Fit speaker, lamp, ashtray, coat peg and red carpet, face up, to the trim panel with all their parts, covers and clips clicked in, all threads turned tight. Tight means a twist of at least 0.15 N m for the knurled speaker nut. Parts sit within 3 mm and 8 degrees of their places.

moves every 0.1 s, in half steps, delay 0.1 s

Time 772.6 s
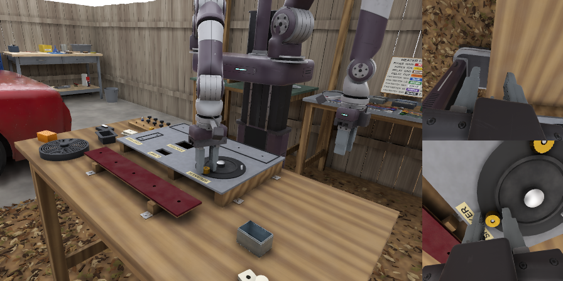C520 R501588424500600501582500557030e499480472 L600573433500600500427500432038e594446441

R499498502500394500500
R499500502501394498500
R499498502501394498500
R499498502500392500500
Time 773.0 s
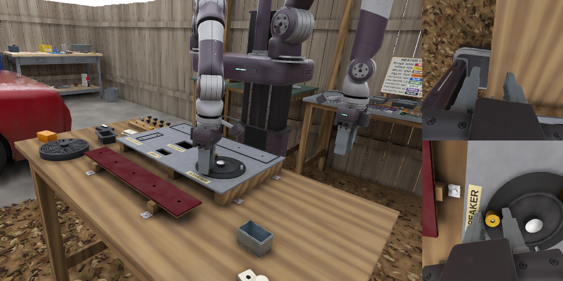C520 R501588424500600501518499598030e499480471 L600573433500600500427500432038e594446441

R501498503500392500500
R501498503500394500500
R499498502501394498500
R499498504501394498500
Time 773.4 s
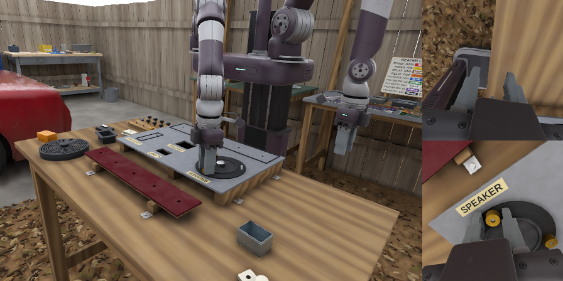C520 R501588424499600500443500582030e499479471 L600573433500600500427500432038e594446441

R499498504500394500500
R499498502500394500500
R501498503500392500500
R499498502500392500500
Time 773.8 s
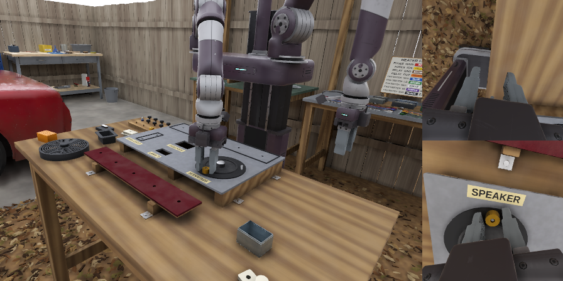C520 R501588424500600500402500519030e499479472 L600573433500600500427500432038e594446441

R499498502500392500500
R499498502500394500500
R500498504500394500500
R500498504500394500500
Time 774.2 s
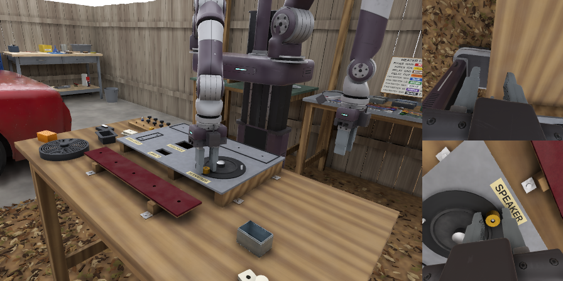C520 R501588424500600500418500443030e499479472 L600573433500600500427500432038e594446441

R499498502500392500500
R499498502500394500500
R499498502500394500500
R499500502500394500500
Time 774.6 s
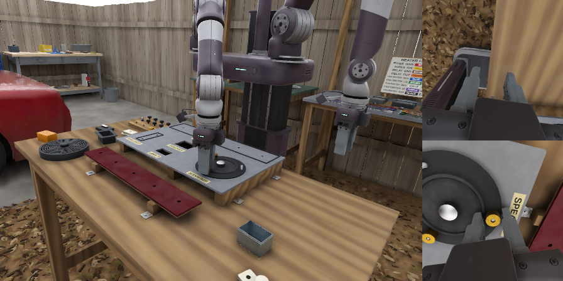C520 R501588424500600500482500402030e498479472 L600573433500600500427500432038e594446441

R499500502500394500500
R500498504500392500500
R500498504500394500500
R499498502500394500500
